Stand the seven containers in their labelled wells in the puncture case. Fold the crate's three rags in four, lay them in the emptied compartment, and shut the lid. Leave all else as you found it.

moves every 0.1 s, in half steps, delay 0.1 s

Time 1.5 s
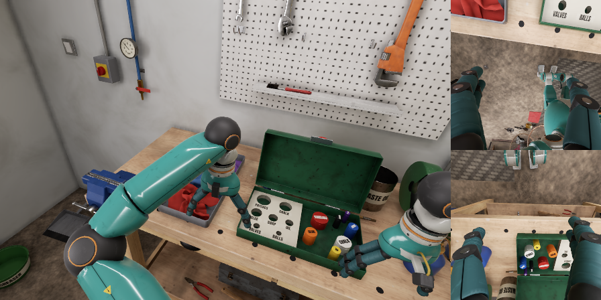C534 R586619316500600500404500529126t500425646i512574647m488574647e654579289 L501618352501600500596499472126t500575645i512426647m488426647e450595311

hold
R500494500e500508510 L500494500e500490496
R500480498e498516524 L500480498e500476492
R500466498502500500500e496512530 L500464498502500500500e500466494
R500454498e492500526 L500452498e500458496
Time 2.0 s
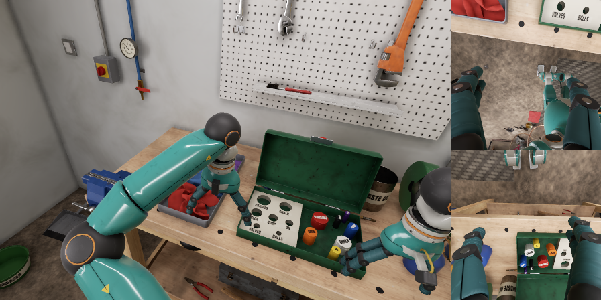C534 R586615316500600500404500529126t500425646i512574647m488574647e654580292 L501615352501600500596499472126t500575645i512426647m488426647e450593310

R498444498e486488520 L498444498e504454498
R500450500e488482512 L498452498500500500500e502458498
R500458500e492478506 L500458500e500460498
R500458498502500500500e492474502 L502458500e500458496
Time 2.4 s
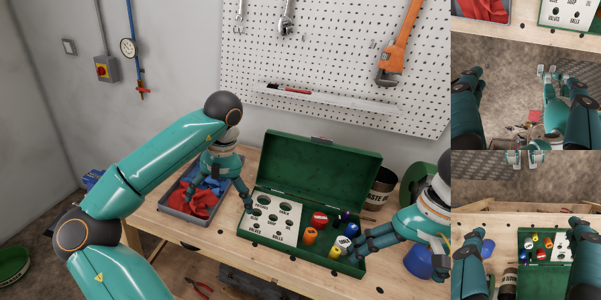C534 R586604316500600501404500529126t500425646i512574647m488574647e652578296 L500603351501600501596499472126t500575645i512426647m488426647e450583310

R500460500e492474502 L500460500e500458496
R500460500e490476502 L500460500e500460498
R500464502498500500500e492474498 L502466502e500460496
R502482504e498478494 L502482504e498464494
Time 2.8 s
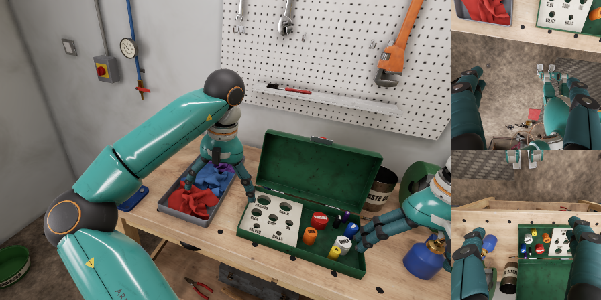C534 R586594315500600502404499529126t500425646i512574647m488574647e650573296 L500593351501600501596499472126t500575645i512426647m488426647e451574309

R502500506498500500500 L502500506498500500500
hold
R500504502
hold
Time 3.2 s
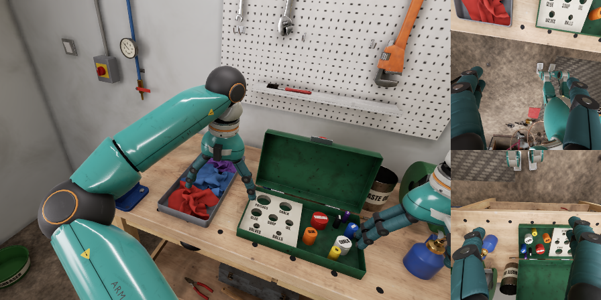C534 R586594317500600500404500529126t500425646i512574647m488574647e650571296 L501594352500600499596499472126t500575645i512426647m488426647e451569309

R500496498500500500500
R500498498
B501502500
B504507500
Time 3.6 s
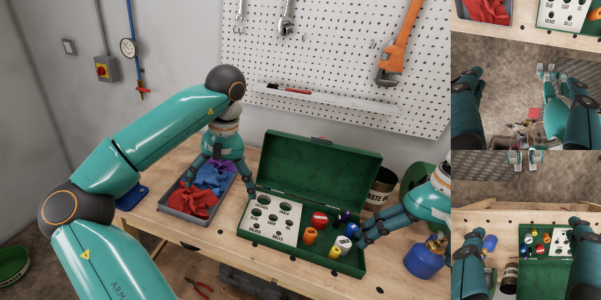C534 R586594316500600500404500529126t500425646i512574647m488574647e650570296 L501593352501600500596499472126t500575645i512426647m488426647e451569309

B507512500
B510517500
B512521500
B515525499
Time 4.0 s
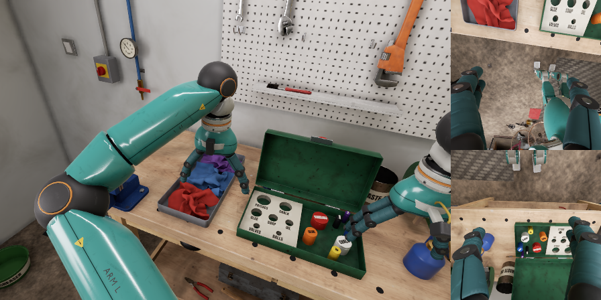C534 R581594321500600500404500529126t500425646i512574647m488574647e646570300 L496593357501600500596499472126t500575645i512426647m488426647e447569313

B517528499
B518531500
B519533500
B520535500
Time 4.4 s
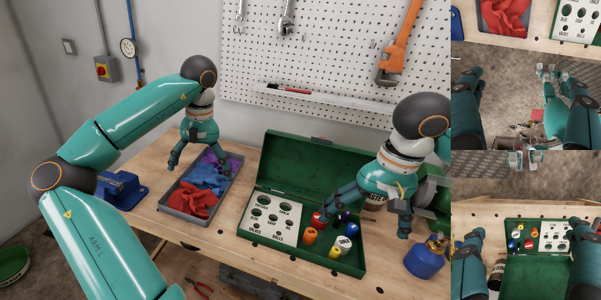C534 R571594332500600500404500529126t500425646i512574647m488574647e636570310 L486593368501600500596499472126t500575645i512426647m488426647e437569323

B521536499
B522536499
B521536500
B520535500
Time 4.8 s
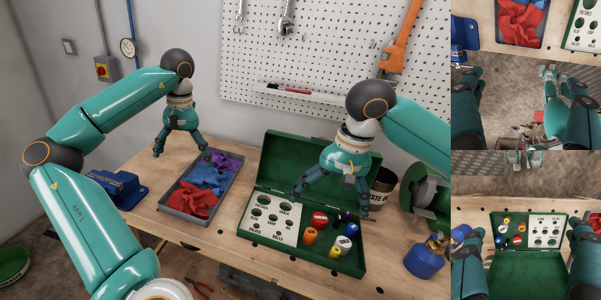C534 R559594346500600500404500529126t500425646i512574647m488574647e624570323 L473593382501600500596499472126t500575645i512426647m488426647e425569337

B520534500
B519532499
B517529499
B515525500
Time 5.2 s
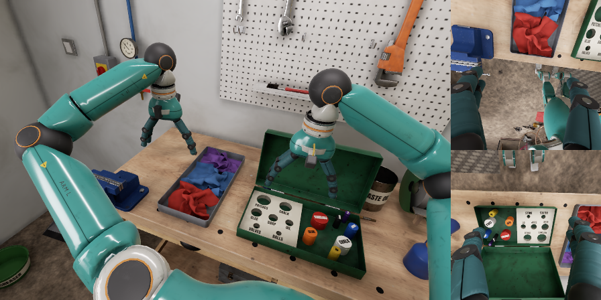C534 R547594358500600500404500529126t500425646i512574647m488574647e612570336 L462593394501600500596499472126t500575645i512426647m488426647e413569350

B513521500
B510518500
B507513500
B505509500
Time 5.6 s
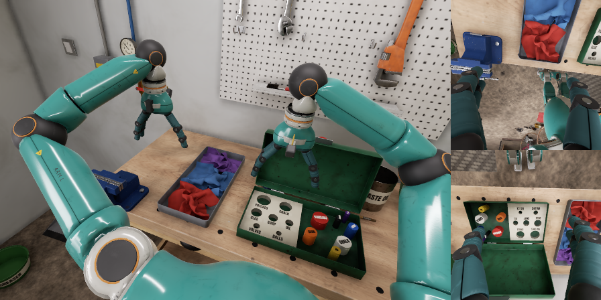C534 R540594366500600500404500529126t500425646i512574647m488574647e604570344 L454593402501600500596499472126t500575645i512426647m488426647e405569358

hold
hold
hold
hold
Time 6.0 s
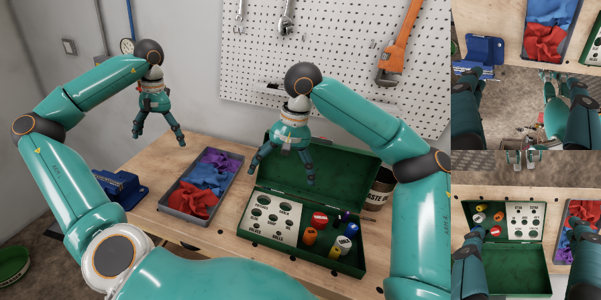C534 R539594367500600500404500529126t500425646i512574647m488574647e602570346 L453593403501600500596499472126t500575645i512426647m488426647e403569360

hold
hold
hold
hold
R502502500
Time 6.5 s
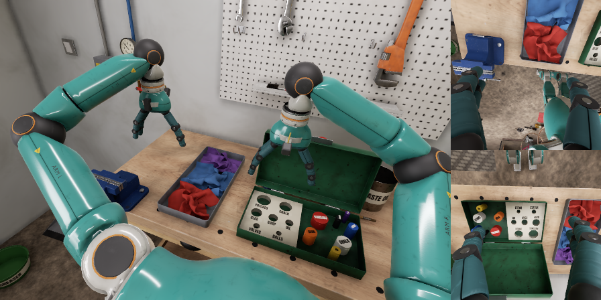C534 R539594367500600500404500529126t500425646i512574647m488574647e602570346 L453593403501600500596499472126t500575645i512426647m488426647e403569360

R506506502500498500500t500501500i500499500m500499500e510494494
R512514502500496500500t500506502i500495501m500495501e518496490
R516518502500494500500t500503500i500497500m500497500e522500490
R522526504500492500500t500505501i500497501m500497501e528502488
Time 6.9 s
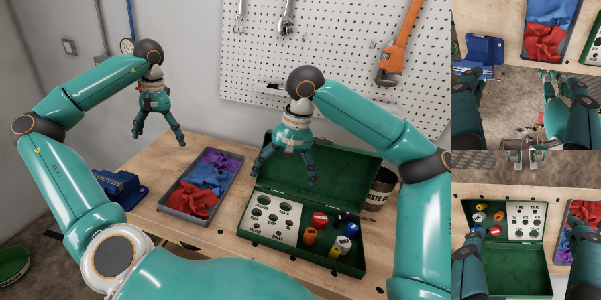C534 R540596367500600500404500527125t500428646i512571647m488571647e604570345 L453593403501600500596499472126t500575645i512426647m488426647e403569360

R528528504500490500500t500513503i500490503m500490503e532496482
R530532504500488500500t500503499i500497499m500497499e534498480
R530534506500488500500t500500498e534500480
R532536506500488500500t500497498i500501498m500501498e532498476 Le500500498
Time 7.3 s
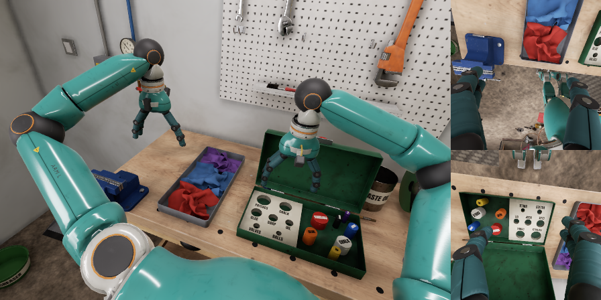C534 R546602368500600500402500519111t500436647i512564648m488564648e611570341 L453593403501600500596499472126t500575645i512426647m488426647e403569360

R532534506500488500500t500501499i500498499m500498499e532498476
R530532504500490500500t500503500i500496500m500496500e528506482
R530530506500490500500t500504500i500496500m500496500
R530534506500488500500t500504500i500496500m500496500
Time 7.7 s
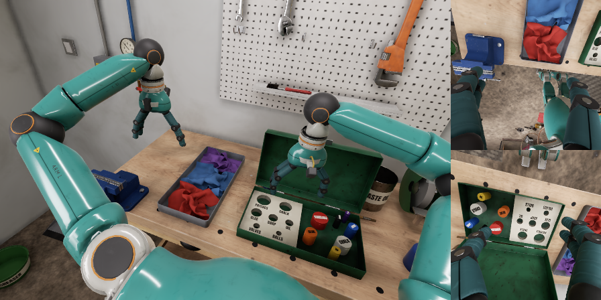C534 R553610369500600500401500511109t500436646i512562647m488562647e618570336 L453593403501600500596499472126t500575645i512426647m488426647e403568359

R530534506500488500500t500507500i500496500m500496500
R530534506500490500500t500502500i500496500m500496500
R532534506500490500500t500505500i500496500m500496500
R530532504500488500500t500502500i500495500m500495500
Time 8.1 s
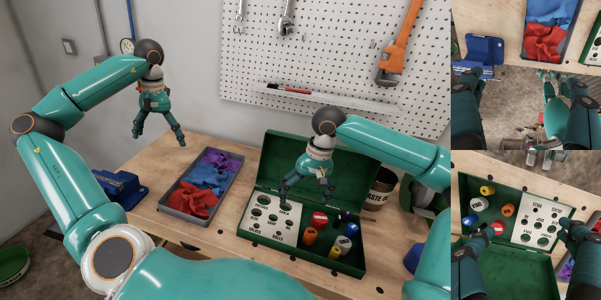C534 R560617371500600500400500502100t500441646i512558647m488558647e623576334 L453593403501600500596499472126t500575645i512426647m488426647e403569359

R532534506500488500500t500505500i500495500m500495500
R530534506500488500500t500507500i500495500m500495500
R528534504500490498500t500506500i500495500m500495500
R526532504500490498500t500507500i500495500m500495500
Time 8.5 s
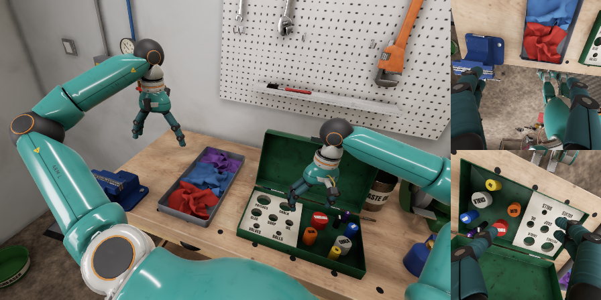C534 R567625372500600500400500493087t500448646i512552647m488552647e628581331 L453593403501600500596499472126t500575645i512426647m488426647e403569359

R524532504500488500500t500507500i500495500m500495500
R524538502500488500500i500495500m500495500
R526546502500486500500t500506499i500495500m500495500
R524554502500482500500i500495500m500495500e518524486
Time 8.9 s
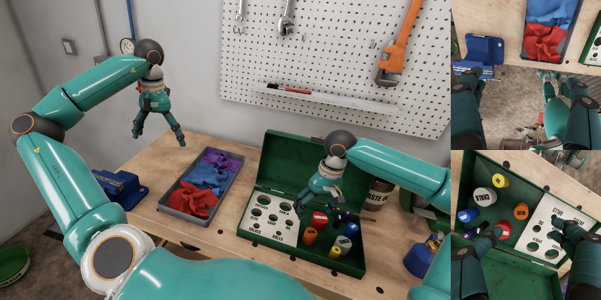C534 R573633373500600500401500484075t500455646i512547647m488547647e632586329 L453593403501600500596499472126t500575645i512426647m488426647e403569359

R520560500500480500500i500495500m500495500e516520486
R512554498500484500500t500502500i500495500m500495500e514524490
R508542496500488500500t500503500i500495500m500495500e510522494
R506530498500490500500t500508500i500494500m500494500
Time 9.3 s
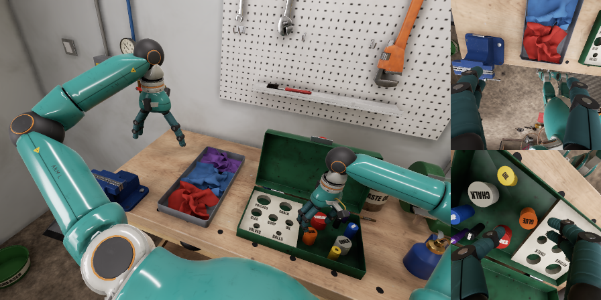C534 R577645373500600500404500471065t500459645i512541647m488541647e635591326 L453593403501600500596499472126t500575645i512426647m488426647e403568359

R504516500t500502500i500498500m500498500
R502508500
hold
hold
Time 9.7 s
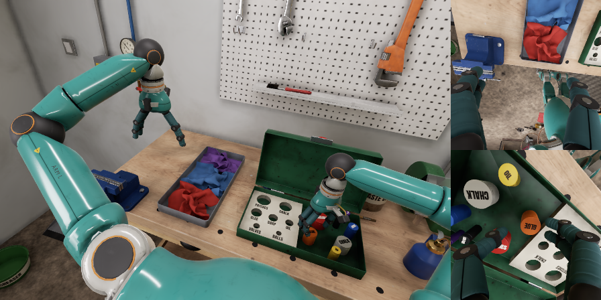C534 R577649372500600500405500468059t500462645i512538647m488538647e636593326 L453593403501600500596499472126t500575645i512426647m488426647e403569360

hold
R498500500
R498502500t500501500i500499500m500499500
R496504500t500505500i500496500m500496500
R494508500t500503500i500497500m500497500
R494512500t500506499i500495499m500495499
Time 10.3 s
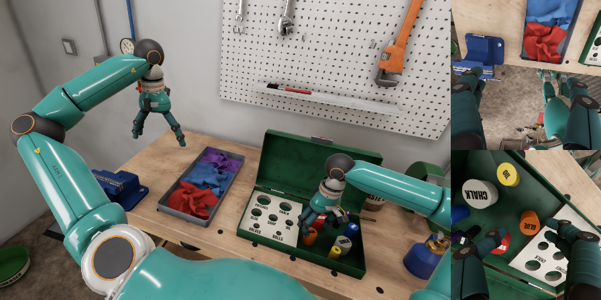C534 R577649372500600500405500468057t500463645i512537647m488537647e636594326 L453593403501600500596499472126t500575645i512426647m488426647e403569360

R494516500t500514497i500489498m500489498
R496518502t500503500i500498500m500498500
R498518502t500507500i500494500m500494500
R498516500t500494502i500503501m500503501
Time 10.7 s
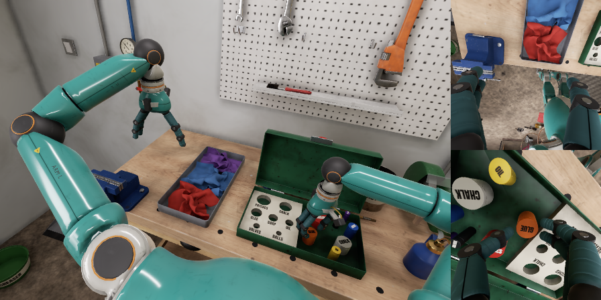C534 R576652373500600500405500468039t500473644i512529646m488529646e636595327 L453593403501600500596499472126t500575645i512426647m488426647e403569360

R500514500500498500500
R500508500
R500504500
hold
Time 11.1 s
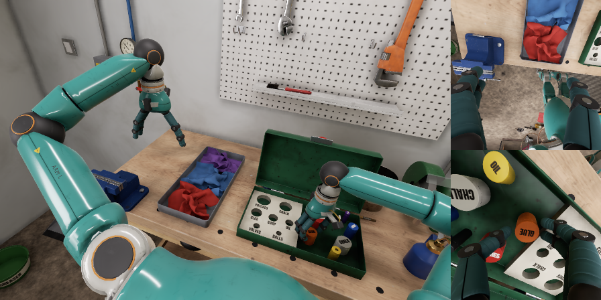C534 R576655373500600500405500467046t500468646i512531646m488531646e636597327 L453593403501600500596499472126t500575645i512426647m488426647e403569360

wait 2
Rt500505500i500495500m500495500
hold
Rt500505500i500495500m500495500
Rt500505500i500495500m500495500
